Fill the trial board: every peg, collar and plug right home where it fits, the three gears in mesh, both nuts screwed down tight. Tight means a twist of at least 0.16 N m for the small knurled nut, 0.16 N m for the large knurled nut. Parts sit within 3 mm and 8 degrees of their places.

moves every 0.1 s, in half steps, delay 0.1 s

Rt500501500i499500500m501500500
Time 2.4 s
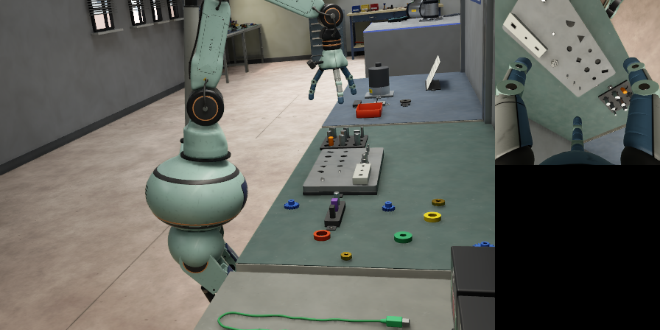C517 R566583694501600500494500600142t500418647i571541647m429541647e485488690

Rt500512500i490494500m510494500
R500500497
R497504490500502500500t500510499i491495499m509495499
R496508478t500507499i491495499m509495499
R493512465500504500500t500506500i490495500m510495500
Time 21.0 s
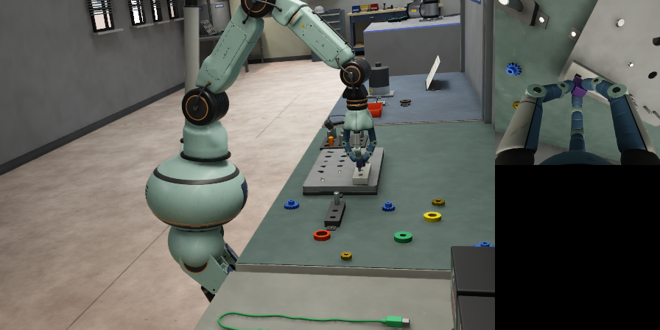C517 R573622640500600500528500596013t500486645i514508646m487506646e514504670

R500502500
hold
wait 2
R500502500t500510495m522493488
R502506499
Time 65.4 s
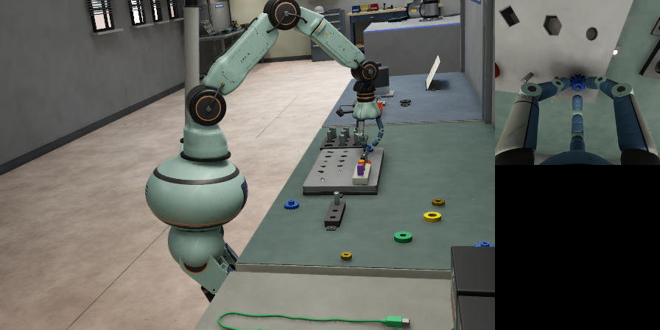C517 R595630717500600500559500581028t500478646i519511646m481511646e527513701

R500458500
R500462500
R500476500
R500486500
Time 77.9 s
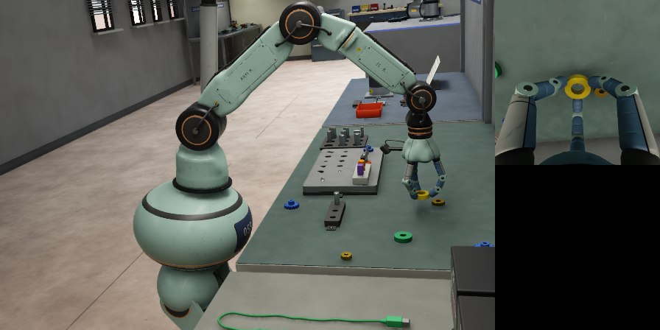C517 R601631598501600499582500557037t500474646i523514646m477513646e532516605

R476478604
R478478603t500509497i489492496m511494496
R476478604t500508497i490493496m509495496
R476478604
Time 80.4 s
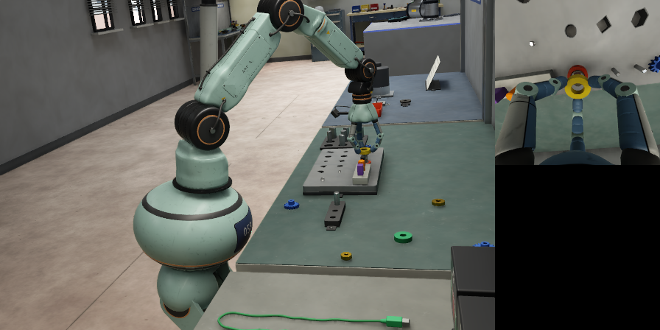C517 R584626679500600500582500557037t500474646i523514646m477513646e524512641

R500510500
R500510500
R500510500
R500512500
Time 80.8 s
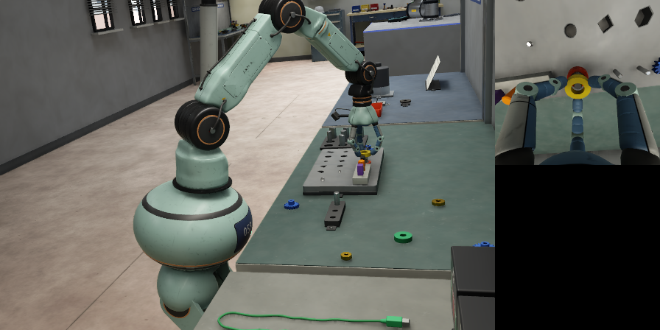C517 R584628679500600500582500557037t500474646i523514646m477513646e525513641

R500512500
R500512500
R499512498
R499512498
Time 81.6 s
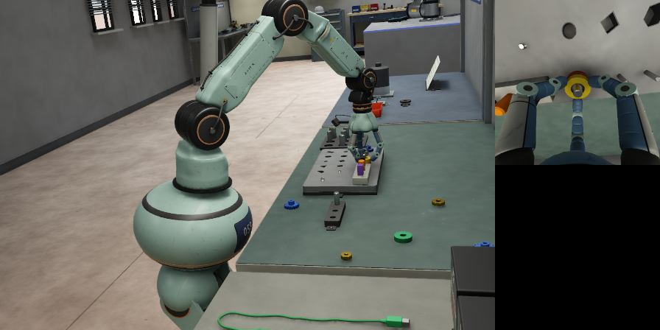C517 R584633679500600500582500557037t500474646i523514646m477513646e527515642

Rt500510497i487492495m511493495
Rt500511496i486491494m513492494
Rt500512496i485491494
Rt500509497i488493496m510493496
Rt500504499i495497499m504497499
Rt500499500i501500500m499500500
Rt500497500i502501500m497502500
Rt500495500i504502500m496502500
R500500500t500494500i505503500m495503500
hold
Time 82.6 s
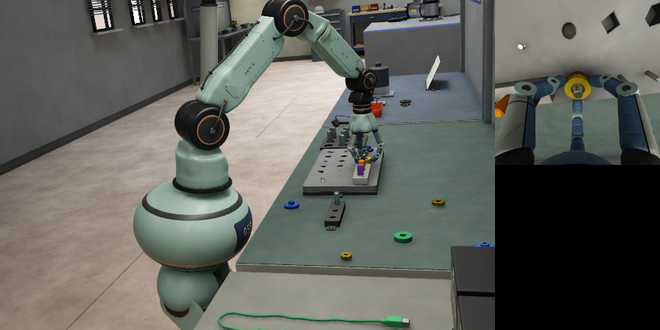C517 R584633679500600500582500557045t500469646i526515647m474515646e527516643

Rt500498500i502501500
hold
hold
R500496500
R500488500
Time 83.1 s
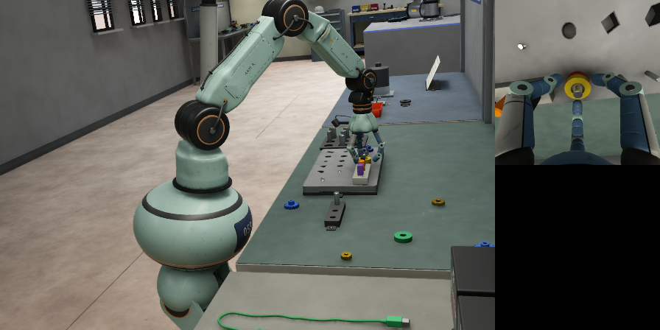C517 R584633679500600500582500557051t500466646i529517647m471517646e527515642

R500474500
R500458500
R502440499
R501434494t500499500i501501500m499501500
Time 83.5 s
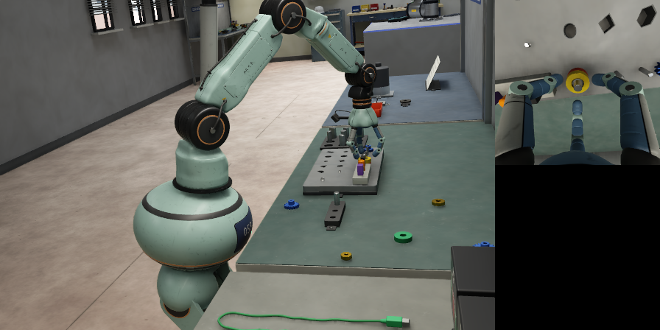C517 R584626679500600500582500557051t500466646i529517647m471517646e523511641

R499440486
R499454466
R499474440
R498496418
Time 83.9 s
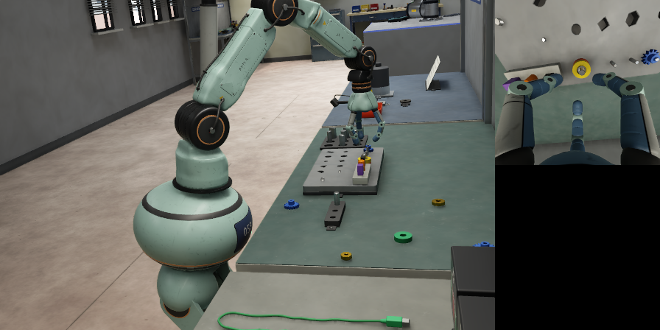C517 R584614673500600500582500557053t500465647i530518647m470517646e519506635

R498510401
R497516397
R497516394
R497516394
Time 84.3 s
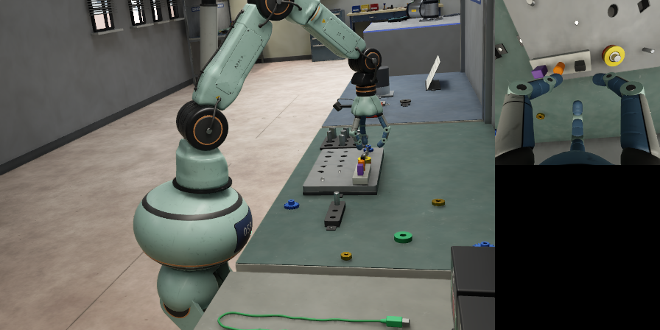C517 R583616652500600500582500557054t500465647i530518647m470517646e517502625

R497518394
R497518394
R497518394
R496518392
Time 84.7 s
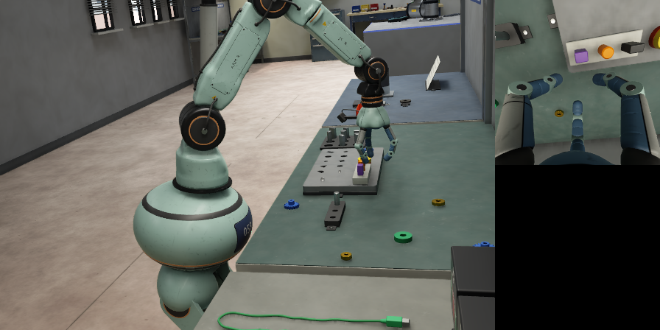C517 R582620628500600500582500557054t500465647i530518647m470518646e516501616

R497516394
R497518394
R499518393500500500500
R498518396
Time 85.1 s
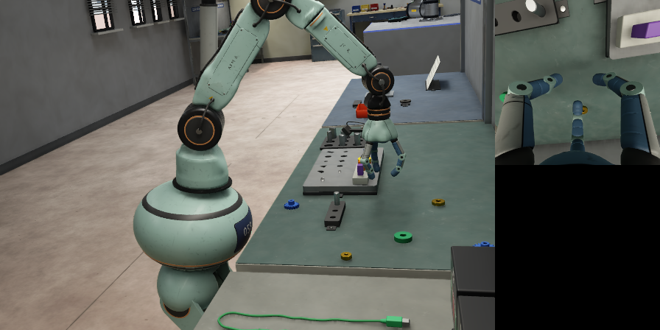C517 R581624604500600500582500557054t500465647i530518647m470518646e518503607

R497516394
R497516394
R497518391
R499518393
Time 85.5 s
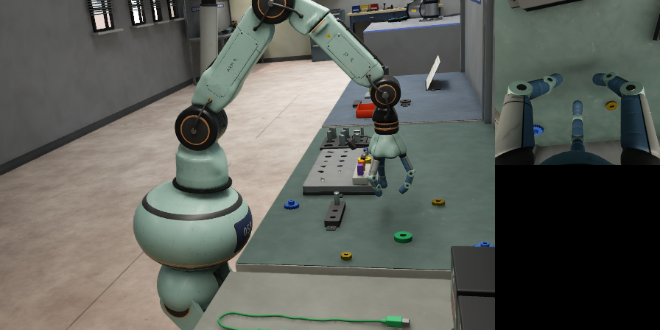C517 R581628581500600501582500557054t500465647i530518647m470518646e520506597

R498518396
R496522402
R497526414
R499528436
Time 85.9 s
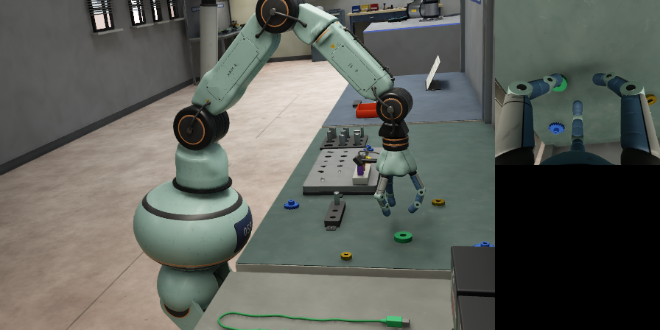C517 R580632558500600501582500557054t500465647i530518647m470518646e523512586

R499528463
R501524484
R501514494
R500506500
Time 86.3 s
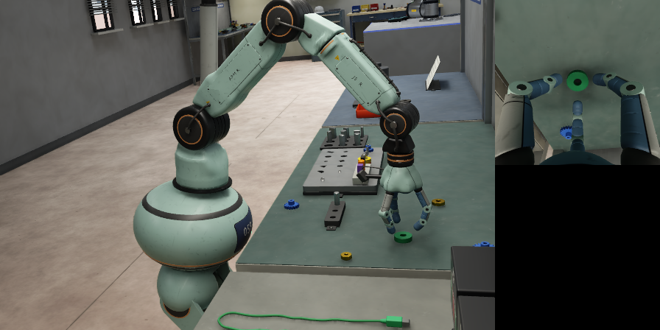C517 R580638551500600500582500557054t500465647i530518647m470518646e525516583

hold
hold
R500500500
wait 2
R500504500
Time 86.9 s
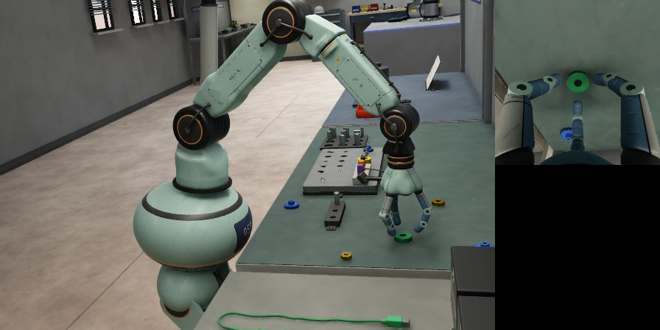C517 R580638551500600500582500557054t500465647i530518647m470518646e525516583

R502508499
R503514500
R503518500
R503518500
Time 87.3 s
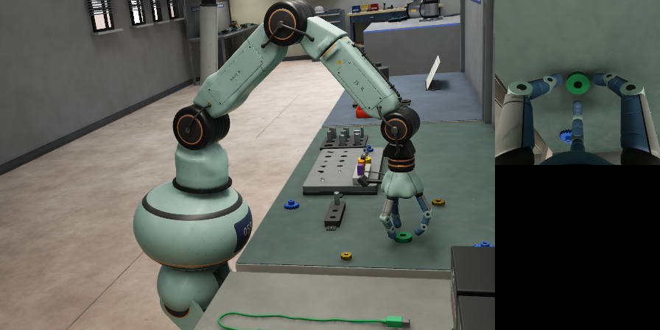C517 R580641551500600500582500557054t500465647i530518647m470518646e526518582

R500514500t500505500i496497500m503498500
R500510500
Rt500505500i496497500m503498500
R500502500t500505500i496497500m503498500
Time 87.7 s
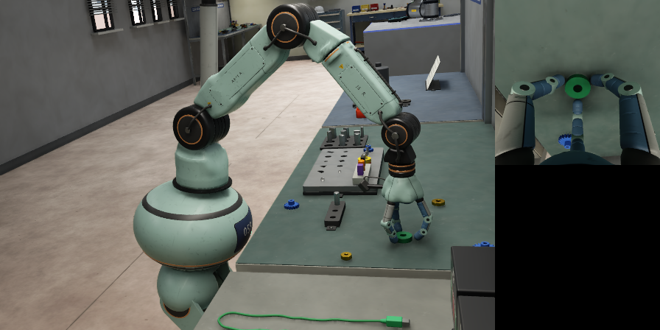C517 R580643551500600500582500557044t500471646i526515647m473516646e527519582

Rt500505500i496498500m503498500
Rt500505500i495498500m503498501
Rt500499500i499500500m503498501
Rt500502499i497498498m502499499
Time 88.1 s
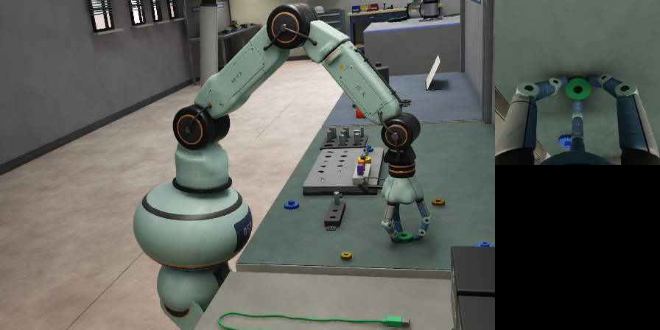C517 R580643551500600500582500557040t500473647i524514647m475514647e527519582

R500498500t500507497i491494496m508495496
R500494500t500510496i488493495m510495495
R500484503t500509497m510495496
R500472510
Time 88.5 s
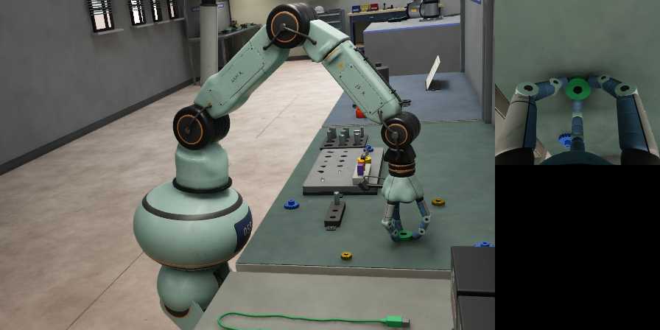C517 R580642551500600500582500557037t500475646i523513646m476514646e527518582

R502464529
R502462549
R502468572
R501474590
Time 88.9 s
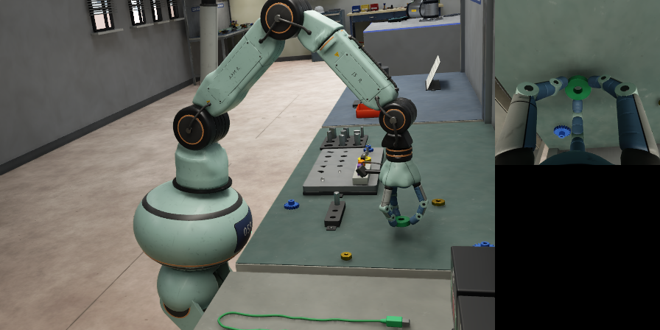C517 R581634561500600500582500557037t500475646i523513646m476514646e523512589

R502476599
R502478602i489493496m510494496
R502480602i490493496m509494496
R502480602t500509497i488492495m511494496
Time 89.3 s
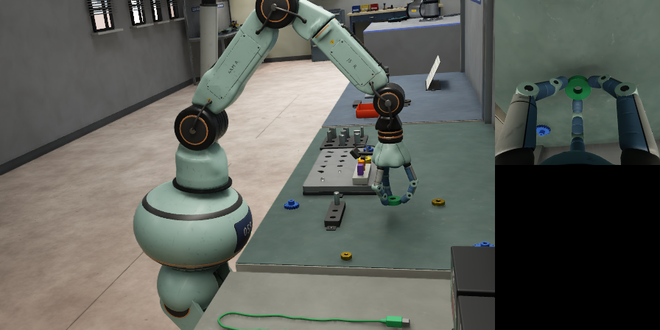C517 R581629586500600499582500557037t500475646i523513646m476514646e521506599

R502480604t500511496i487492494m512493495
R502480602t500512495i485491493m514492494
R502480602t500512496i485491494
R502480602
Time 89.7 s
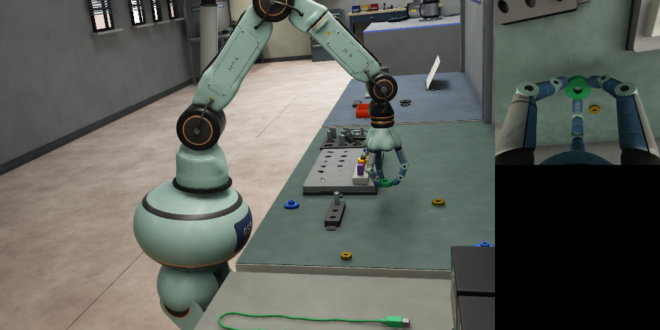C517 R582624609500600500582500557036t500475646i523513646m476514646e518503609

R503478603t500510496i487492495m512493495
R503478603t500511495i485491493m514492494
R502480602t500510496i487492494m512493495
R501480600t500511495i485491493m514492494
